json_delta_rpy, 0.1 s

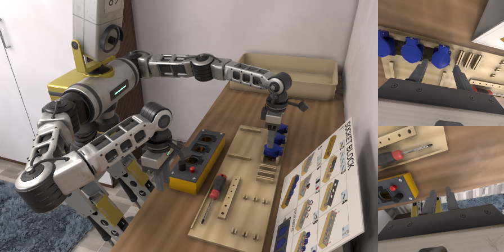R 365 -242 131, 0 0 -100, -7 -100 0, 24. L 618 118 95, -2 0 -100, -3 -100 0, 62. Base. Camera 675 -836 707, -31 80 -51, 94 34 -4

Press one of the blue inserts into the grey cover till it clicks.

{"left": {"position": {"x": 0.6, "y": 0.1, "z": -1.5}, "rotation": {"roll": 0.1, "pitch": -0.3, "yaw": 0.0}}}
